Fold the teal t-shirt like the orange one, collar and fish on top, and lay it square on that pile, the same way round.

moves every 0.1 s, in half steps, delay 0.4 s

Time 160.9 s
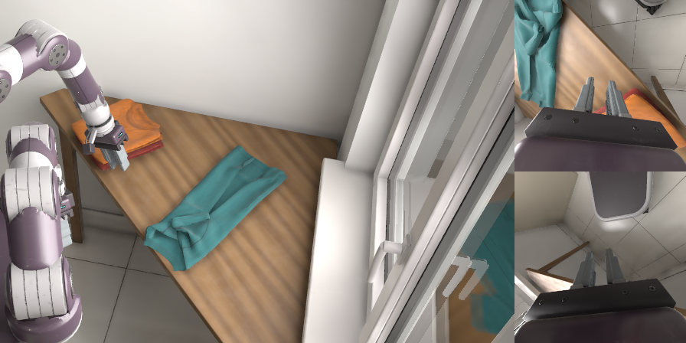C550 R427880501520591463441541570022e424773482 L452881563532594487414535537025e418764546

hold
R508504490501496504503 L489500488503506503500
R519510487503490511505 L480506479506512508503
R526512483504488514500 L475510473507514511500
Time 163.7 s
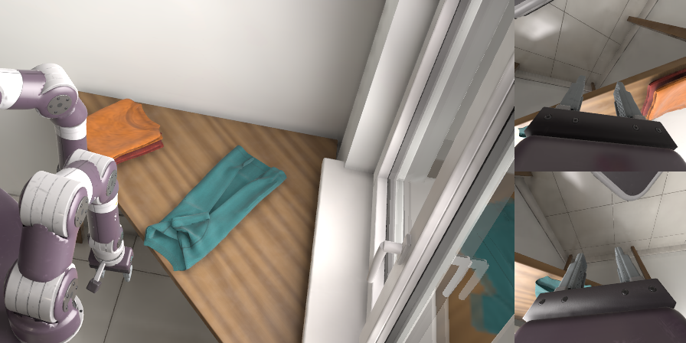C550 R460897493505598521401503512057e453772468 L441893539514595529485474595057e427769519

R537504502521482473500 L528510478525526493500
R535506497519482473503 L528512478528526492504
R531510489517482472500 L524514476527524494500
R529510488516484471503 L523512476527524494503
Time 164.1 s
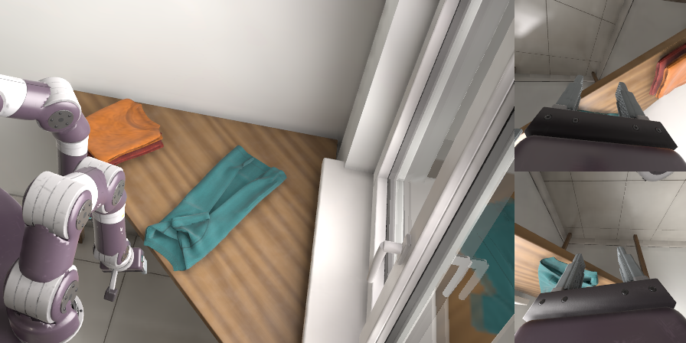C550 R469896496514591539401516498064e457774465 L448893536526588540500459591064e429772512

R526508485514486471500 L522510478528524492500
R521506486514486469503 L519510481526524492503
R518504489512486468500 L521508482523522493500
R519500494510486470503 L522504484524522491503
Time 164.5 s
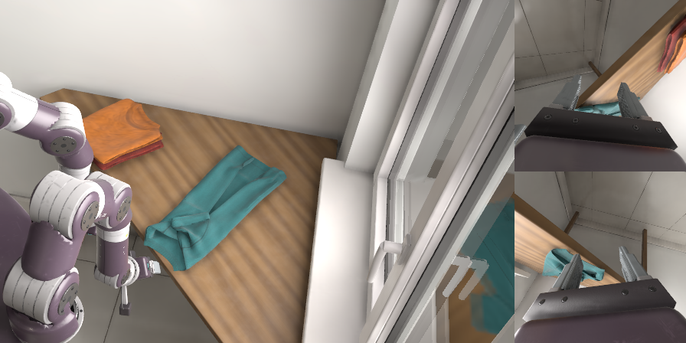C550 R478898495527579555409539488070e461783461 L455896531539576551516440578071e434783501

R518496497508488469500 L522502484522520490500
R516496501509488467503 L520502483520520490503
R516496501506488468500 L522500484520518490500
R517498499506490468503 L519500485520516490500
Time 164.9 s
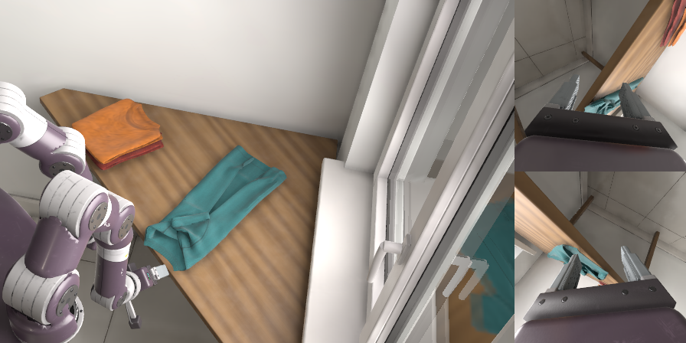C550 R482899493536569563420557483076e461790458 L459898528550565556523427564077e434790496

R518498497506494468500 L518500485518516489500
R516498495505494470500 L516500484516516488505
R515500494503496472500 L515500486516514488500
R512500495502498475500 L510500489513510492500
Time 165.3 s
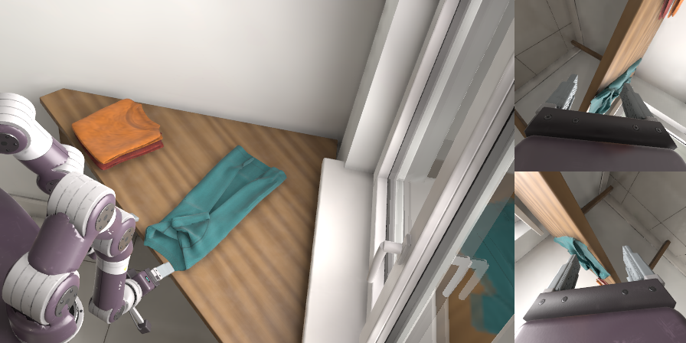C550 R486899493544556570437575480082e462797456 L464899525563552558526416548080e434799491

R505500497502498486500 L504500493e505516497
R499498497501500496503 Le515508499
R501498498501500496504 L501500498503502497500
R505498497501498485500 L504500495508506494503
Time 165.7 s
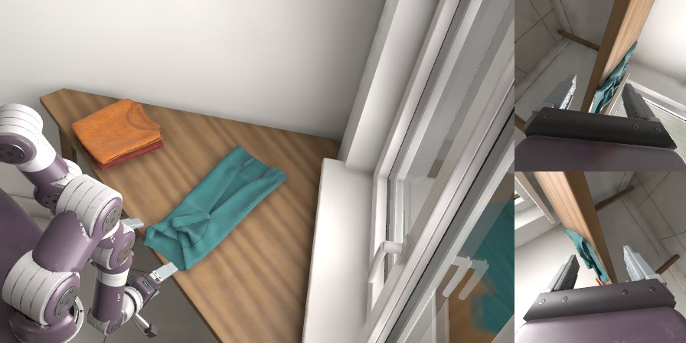C550 R490899493553542574458588480082e461806454 L468899521573539556523409533085e432808488

R510500495501498477500 L508500490511508493504
R510502495501498477500 L508500490511508491500
R506502494501498477504 L505500491511506491500
R506500494500500479500 L502498492509506492500
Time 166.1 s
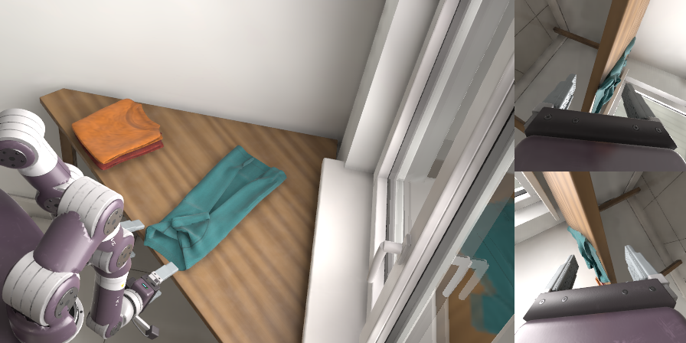C550 R491899492555538575464591480086e461808453 L469899521575536556522407530088e433810488

R504500493499500483500 L500498494506506494500
hold
hold
R498498499501500498500 L496500499
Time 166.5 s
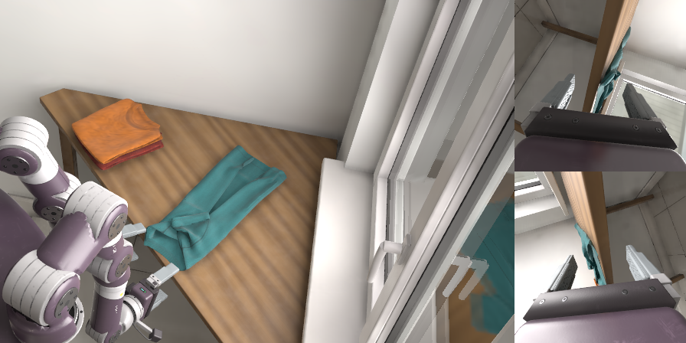C550 R493899491559528575479596481090e461815451 L470899519580527554518404521089e431816487

hold
R498498499
R501498503 L497500501
R505498510 L503500505
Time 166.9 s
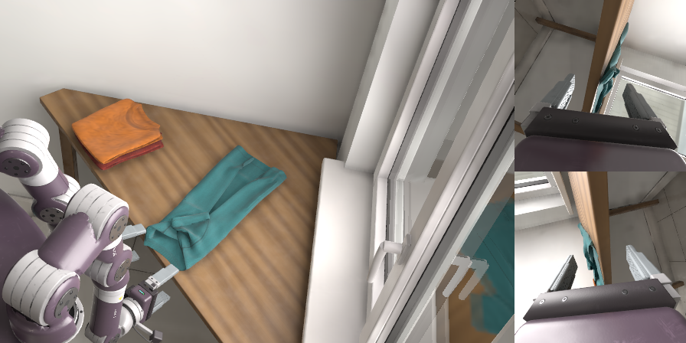C550 R494900491560526575483597480090e460816451 L471899519581525553516403520089e430817487

R510498516e508498515 L510498509
R512500521e512500521 L512498514
R515500526 L513498517
R518498529 L517498518
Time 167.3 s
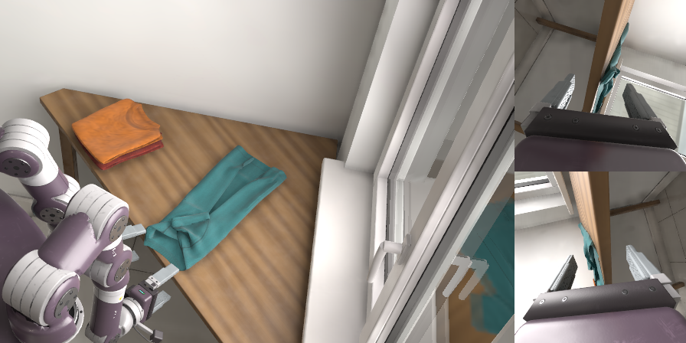C550 R494900492561525575484597480090e461816451 L471900519581525553517403520089e430817488

R518498529 L517500518
R517502526 L515500518
R517502526500500500497 L514500515
R513504523 L515502513
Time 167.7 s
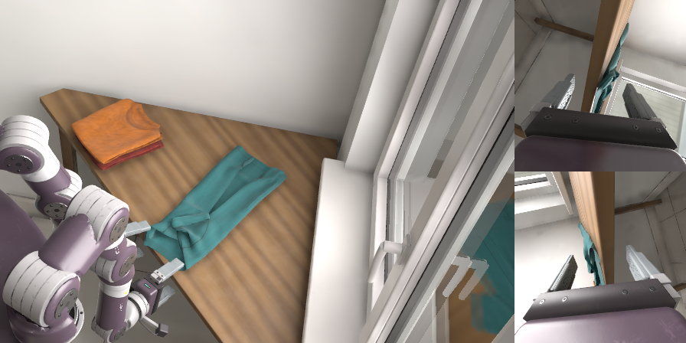C550 R498900497561525575484597480090e463816455 L474900523581525553517403520089e432817492

R511504518 L511504512502500501496
R508504513 L508504509
R506506506499500502492 L506504506500500500490
R504508506 L503508503
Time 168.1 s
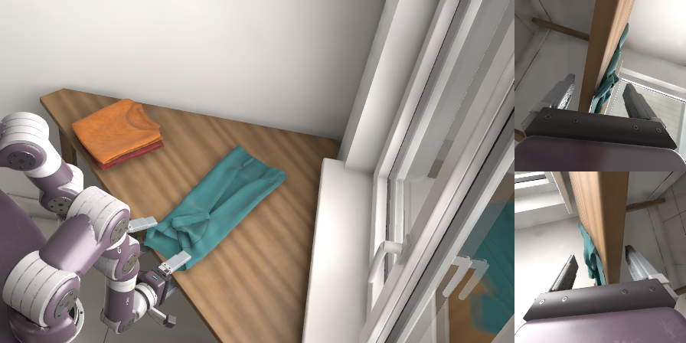C550 R501901503561525576484597481087e464818456 L478900526581525553517403520089e432817495

R501510504500500500493 L501512503500500500484
R499510502 L501512503
R499508502500500500495 L501510503500500500494
R500508500 L500508500
